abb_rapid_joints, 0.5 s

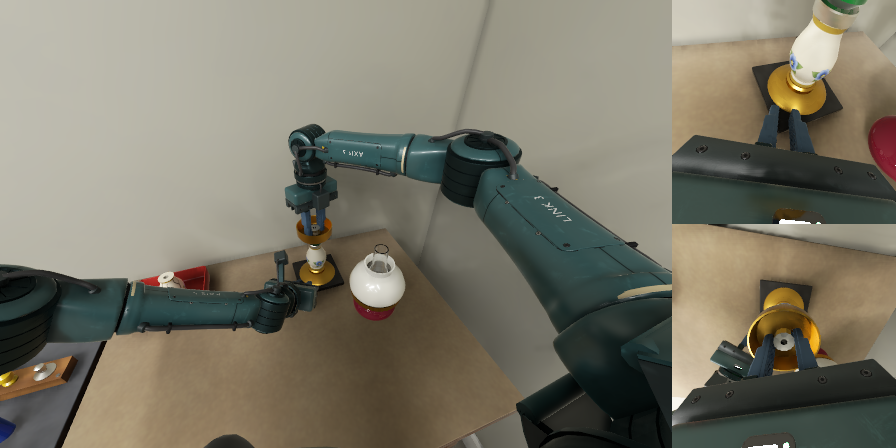R joints 96 23 -99 62 -82 87 -159, 587 -160 166, 0 0 -100, 30 -95 0, 27. L joints 84 2 -124 84 16 -41 -78, 542 -110 27, 67 -44 -60, -55 -84 0, 16. Torso joints 339. Base. Camera 110 -32 533, 76 -29 -59, -36 -93 0
T_ROB_R: MoveAbsJ [95.6,22.9,-99.0,62.3,-82.3,86.7,-158.9], vmax, fine, tool0;
T_ROB_R: g_MoveTo 26.7;
T_ROB_L: MoveAbsJ [84.2,2.3,-123.8,83.8,16.0,-41.0,-77.6], vmax, fine, tool0;
T_ROB_L: g_MoveTo 15.9;
Set_torso [339.4];
Set_base [0.0,0.0,0.0];

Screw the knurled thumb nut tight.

T_ROB_R: MoveAbsJ [96.4,22.6,-100.5,62.3,-81.2,85.8,-127.9], vmax, fine, tool0;
T_ROB_R: g_MoveTo 15.9;
T_ROB_L: MoveAbsJ [84.2,2.1,-124.1,83.4,16.8,-40.5,-77.9], vmax, fine, tool0;
